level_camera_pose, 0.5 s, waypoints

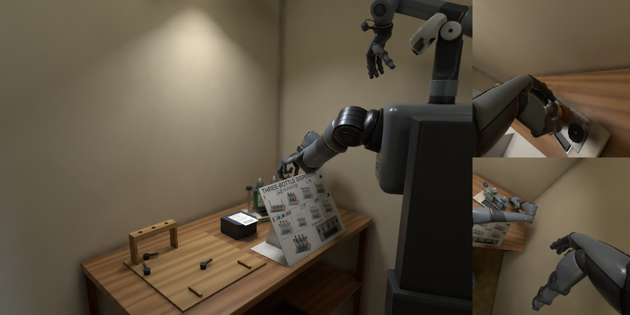R 541 -38 1252, 36 92 -18, -11 23 97, 96, tips 17 -13 122, 29 106 123, 6 107 125, -18 107 121. L 261 466 1582, -1 100 0, 100 1 -2, 41, tips 17 -18 123, 26 -75 125, 6 -76 125, -13 -40 66. Base. Camera 653, 0 23 97, 100 1 0
R635491563536592482489523597096t500500500i500500500m500500500r500500500 L565617645499600500600501498041t500500500i500500500m500500500r500500500 B500500500

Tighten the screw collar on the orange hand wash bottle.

R635490563 L565617645498600499600502500041r500500499
